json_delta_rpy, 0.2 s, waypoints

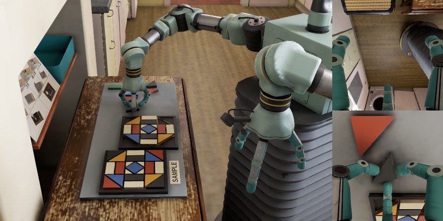R 391 -503 768, 0 0 -100, -51 86 0, 34, tips 0 -25 133, 22 13 132, -22 13 132. L 466 275 1052, 0 0 -100, 0 -100 0, 142, tips 0 82 147, 71 -41 147, -71 -41 147. Base. Camera 1002 745 1600, -44 -73 -52, -86 51 1

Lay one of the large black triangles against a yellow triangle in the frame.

{"right": {"position": {"x": 0.1, "y": -0.1, "z": 0.1}, "grip": 0.18, "thumb": {"thumb_x": 0.0, "thumb_y": 4.2, "thumb_z": 0.0}, "index": {"index_x": -4.9, "index_y": -2.5, "index_z": 0.0}, "middle": {"middle_x": 4.9, "middle_y": -2.4, "middle_z": 0.0}}, "left": {"position": {"x": 0.0, "y": 0.1, "z": 0.0}, "rotation": {"roll": 0.0, "pitch": -0.1, "yaw": 0.0}}}
